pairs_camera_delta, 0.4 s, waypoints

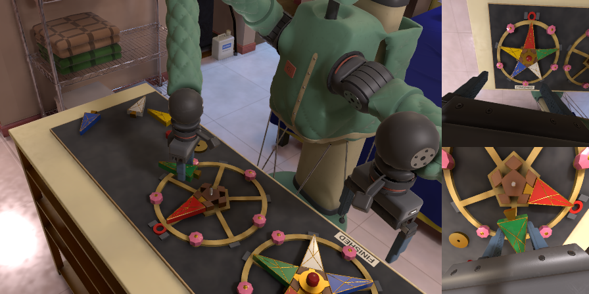R -97 62 1118, -6 78 63, -31 58 -75, 47. L 265 152 738, -6 78 63, -49 -57 66, 110. Camera 842, 6 -78 -63

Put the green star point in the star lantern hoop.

R: position x=+14 y=+21 z=+11 rotation rx=-0.8 ry=+9.7 rz=+7.9 grip=-6 | L: position x=+0 y=+0 z=+0 rotation rx=+0.1 ry=+0.0 rz=+0.0
